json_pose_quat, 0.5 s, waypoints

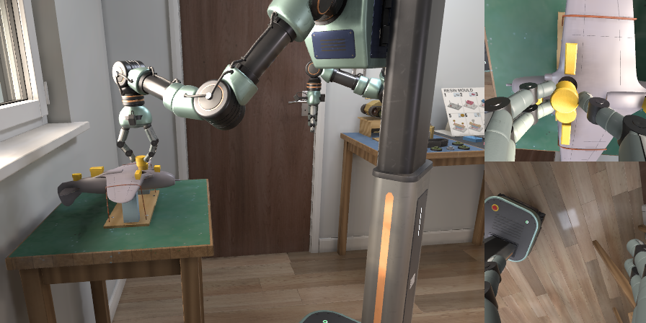R 351 -331 167, 0 0 -100, 48 -88 0, 126, tips 0 -75 145, 12 74 147, -12 75 147. L 499 426 168, -4 -1 -100, 70 71 -4, 22, tips 0 21 145, 12 -18 146, -12 -19 146. Base. Camera -375 1025 428, 61 -75 -26, -78 -63 -1
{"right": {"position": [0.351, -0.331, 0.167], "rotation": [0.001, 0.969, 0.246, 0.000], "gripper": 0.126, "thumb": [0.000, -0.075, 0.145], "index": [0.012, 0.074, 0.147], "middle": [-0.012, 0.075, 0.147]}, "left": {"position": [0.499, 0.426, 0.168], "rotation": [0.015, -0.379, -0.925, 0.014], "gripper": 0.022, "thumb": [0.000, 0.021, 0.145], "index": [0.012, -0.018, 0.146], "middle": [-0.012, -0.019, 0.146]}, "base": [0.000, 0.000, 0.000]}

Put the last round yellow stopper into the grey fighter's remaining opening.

{"right": {"position": [0.350, -0.330, 0.168], "rotation": [0.000, 0.969, 0.246, 0.001], "thumb": [0.000, -0.074, 0.145], "middle": [-0.012, 0.074, 0.147]}, "left": {"position": [0.501, 0.427, 0.155], "rotation": [0.013, -0.377, -0.926, 0.011], "gripper": 0.008, "thumb": [0.000, 0.009, 0.141], "index": [0.012, -0.010, 0.144], "middle": [-0.012, -0.010, 0.143]}}
